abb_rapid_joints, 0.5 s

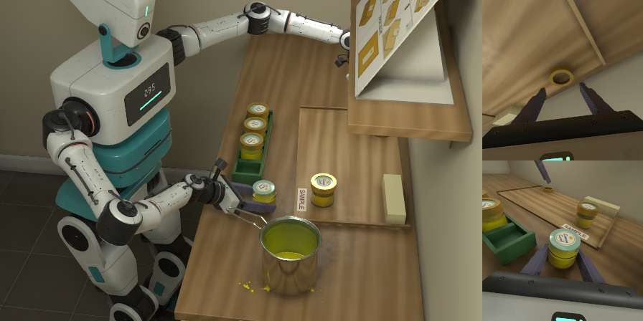R joints 77 30 -112 116 0 -35 -98, 452 81 21, 50 71 -50, 82 -58 -1, 67. L joints 98 63 -114 51 120 -51 -32, 623 577 78, 52 -9 -85, 18 98 0, 86. Torso joints 368. Base. Camera 1087 -1220 1290, -38 69 -61, 88 47 -1
T_ROB_R: MoveAbsJ [76.5,30.4,-112.0,116.1,0.4,-35.3,-98.2], vmax, fine, tool0;
T_ROB_R: g_MoveTo 66.7;
T_ROB_L: MoveAbsJ [98.5,63.0,-114.4,50.9,120.2,-51.0,-31.6], vmax, fine, tool0;
T_ROB_L: g_MoveTo 86.2;
Set_torso [368.1];
Set_base [0.0,0.0,0.0];

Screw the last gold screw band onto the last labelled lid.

T_ROB_R: g_MoveTo 54.1;
T_ROB_L: MoveAbsJ [91.4,59.9,-111.7,46.0,123.4,-47.9,-35.1], vmax, fine, tool0;
